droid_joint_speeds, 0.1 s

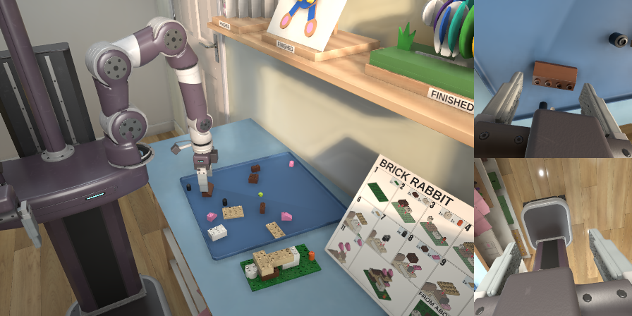R joints -18 4 6 125 0 45 18, 335 -97 260, 0 0 -100, 0 -100 0, 94. L joints 100 -1 65 108 0 8 -40, 23 412 50, 0 -1 -100, 86 -50 0, 78. Torso joints 678. Base. Camera 974 114 742, -78 34 -52, 43 90 -5

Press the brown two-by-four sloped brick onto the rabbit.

[0.00, 0.00, 0.00, 0.00, 0.00, 0.00, 0.00, 0.00, 0.00, 0.22, 0.15, -0.18, -0.01, -0.19, 0.01, 0.17, 0.000, 0.000, 0.000, 0.00]
